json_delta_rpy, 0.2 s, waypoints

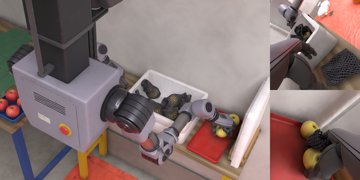R 571 -403 27, 0 -17 -99, 72 -68 12, 54, tips 16 11 125, 24 80 125, 5 82 125, -12 42 61, -27 39 55. L 498 145 101, 26 -1 -96, 5 100 0, 82, tips 15 2 125, 25 -95 125, 5 -96 125, -11 -40 66, -27 -38 59. Base. Camera -654 -622 1376, 63 36 -69, 52 -85 3

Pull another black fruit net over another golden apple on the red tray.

{"right": {"position": {"x": -0.3, "y": 0.2, "z": -1.4}, "grip": 0.41, "thumb": {"thumb_x": -0.2, "thumb_y": 5.2, "thumb_z": -0.2}, "index": {"index_x": 0.2, "index_y": -0.8, "index_z": -0.5}, "middle": {"middle_x": 0.0, "middle_y": -1.0, "middle_z": 0.0}, "ring": {"ring_x": 0.2, "ring_y": -0.2, "ring_z": 0.1}, "little": {"little_x": 0.2, "little_y": 0.1, "little_z": -0.1}}, "left": {"position": {"x": -0.2, "y": 0.3, "z": 0.0}, "grip": 0.85, "thumb": {"thumb_x": 0.1, "thumb_y": -0.1, "thumb_z": 0.0}, "index": {"index_x": 0.1, "index_y": 0.0, "index_z": 0.0}, "middle": {"middle_x": 0.0, "middle_y": -0.2, "middle_z": 0.0}, "ring": {"ring_x": -0.1, "ring_y": -0.4, "ring_z": -0.4}, "little": {"little_x": 0.0, "little_y": 0.0, "little_z": -0.1}}}
